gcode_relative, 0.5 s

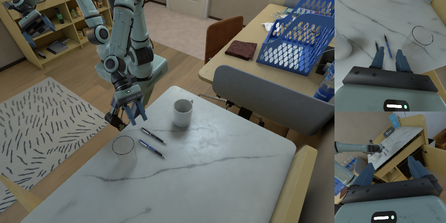R 264 -74 263, 25 94 -25, 86 -33 -39, 94. L 268 461 99, 32 74 -59, 93 -37 3, 35. Camera 554 823 653, -52 -41 -75, -61 79 -2

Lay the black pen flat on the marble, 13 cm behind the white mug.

T2 G91 G1 X-15.7 Y-17.2 Z-19.8 A-1.2 B1.9 C17.2 S34.5
